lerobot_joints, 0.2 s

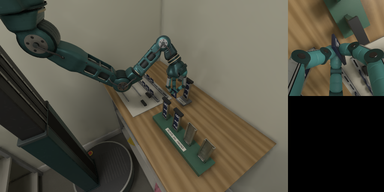R joints 11 38 95 -35 -100 -153, 553 -173 1072, -5 -13 -99, -55 83 -7, 2, tips 0 -7 152, 11 7 152, -6 4 152. Torso joints 753. Base. Camera 191 -587 1551, 29 66 -69, 89 -45 -5
{"j1.pos": 10.8, "j2.pos": 38.3, "j3.pos": 94.8, "j4.pos": -34.6, "j5.pos": -100.0, "j6.pos": -153.2, "grip.pos": 1, "thumb_x.pos": 0.0, "thumb_y.pos": -7.0, "thumb_z.pos": 151.5, "index_x.pos": 11.4, "index_y.pos": 6.6, "index_z.pos": 152.5, "middle_x.pos": -6.2, "middle_y.pos": 3.6, "middle_z.pos": 151.9, "t1.pos": 753.4, "forward.pos": 0.0, "left.pos": 0.0, "turn_left.pos": 0.0}

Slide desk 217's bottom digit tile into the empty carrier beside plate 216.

{"j1.pos": 16.8, "j2.pos": 39.9, "j3.pos": 95.3, "j4.pos": -32.7, "j5.pos": -98.9, "j6.pos": -158.5, "grip.pos": 0, "thumb_x.pos": 0.0, "thumb_y.pos": 1.2, "thumb_z.pos": 146.8, "index_x.pos": -2.6, "index_y.pos": -1.4, "index_z.pos": 144.5, "middle_x.pos": 7.5, "middle_y.pos": -4.1, "middle_z.pos": 143.3, "t1.pos": 753.4, "forward.pos": 0.0, "left.pos": 0.0, "turn_left.pos": 0.0}
